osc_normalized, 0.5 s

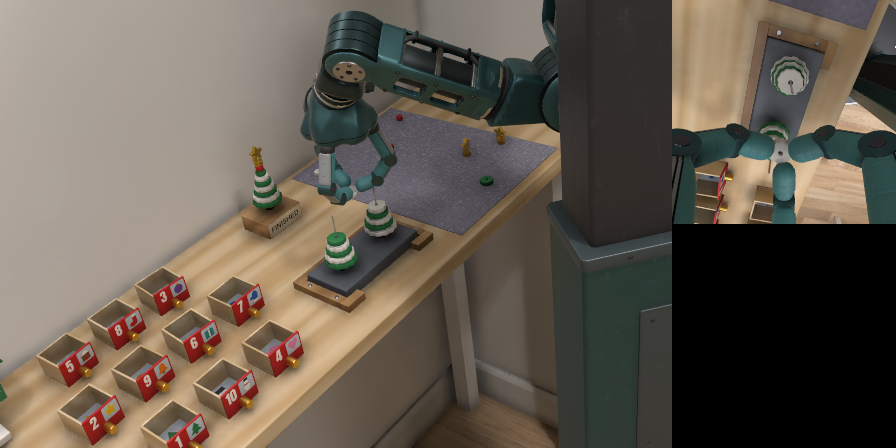R 168 308 975, 1 -1 -100, -90 -43 0, 15, tips 0 -18 136, 11 7 136, -14 8 136. Base. Camera -827 353 1592, 83 -1 -55, -13 -98 -17

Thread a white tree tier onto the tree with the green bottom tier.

[-0.130, 0.179, -0.006, 0.008, -0.003, -0.012, 1.00, 0.000, 0.000, 0.000, 0.000, 0.000, 0.000, 0.000, 0.000, 0.000, 0.000, 0.000, 0.000]
